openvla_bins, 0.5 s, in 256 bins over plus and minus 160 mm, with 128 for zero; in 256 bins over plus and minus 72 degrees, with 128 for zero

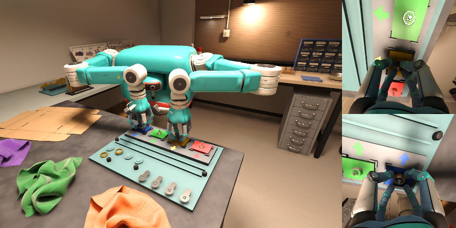R -123 46 737, 3 89 46, -46 -40 79, 34, tips 0 -24 123, 23 0 123, 0 23 123, -23 0 123. L 31 85 655, 2 89 45, -41 -40 82, 14, tips 0 12 121, 15 0 122, 0 -16 122, -15 0 122. Base. Camera 1221, -3 -89 -46

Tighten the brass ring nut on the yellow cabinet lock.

128 128 128 128 128 128 69 128 128 128 128 128 128 128 128 128 128 128 128 128 125 126 129 155 143 0 128 128 128 128 128 128 128 128 128 128 128 128 128 128 128
